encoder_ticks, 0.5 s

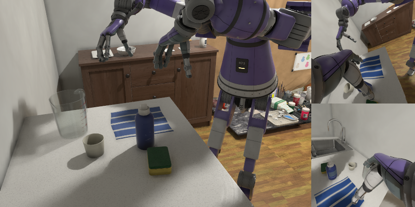R joints 55 109 -28 120 96 -41 46, 445 -361 249, 19 35 -92, 96 -24 10, 96, tips 15 -12 123, 21 106 124, 4 106 125, -13 107 122. L joints 119 3 -75 52 119 -89 -60, 508 -99 256, 0 0 -100, 41 91 0, 96, tips 15 12 123, 21 -106 124, 4 -106 125, -13 -107 122. Torso joints 467. Camera 1200 234 522, -77 -45 -44, -50 87 -3
2670,3289,1735,3419,3138,1582,2577,96,15,-12,123,21,106,124,4,106,125,-13,107,122,3398,2080,1199,2638,3399,1031,1363,96,15,12,123,21,-106,124,4,-106,125,-13,-107,122,467

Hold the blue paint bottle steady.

2652,3194,1657,3492,2770,1706,3064,96,15,-12,123,21,106,124,4,106,125,-13,107,122,3398,2080,1199,2638,3399,1031,1362,96,15,12,123,21,-106,124,4,-106,125,-13,-107,122,467
